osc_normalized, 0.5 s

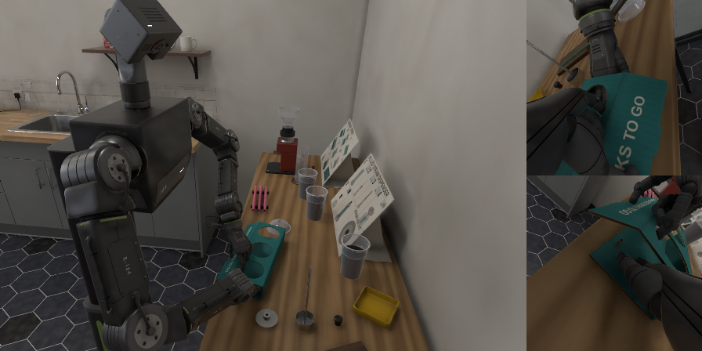R 303 5 -10, 1 -2 -100, 1 100 -2, 26, tips 46 87 63, 22 121 81, 3 131 83, -15 122 81, -33 101 74. L 256 126 55, -6 4 -100, -69 72 7, 43, tips 13 -2 99, 13 -78 101, 5 -37 62, -9 -34 56, -18 -33 50. Base. Camera 478 -725 808, -14 89 -43, 98 17 2

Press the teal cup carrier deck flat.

[-0.002, -0.001, 0.002, 0.000, 0.000, 0.000, 0.72, 0.000, 0.000, 0.000, 0.000, 0.000, 0.000, -0.002, -0.006, 0.004, -0.001, -0.004, 0.006, 0.000, 0.000, 0.000, 0.014, 0.009, -0.045, -0.135, -0.228, -0.273, -0.04, 0.000, 0.000, 0.000, 0.000, 0.000, 0.000, 0.000, 0.000, 0.000, 0.000, 0.000, 0.000, 0.000, 0.000, 0.000, 0.000, 0.000, 0.000]
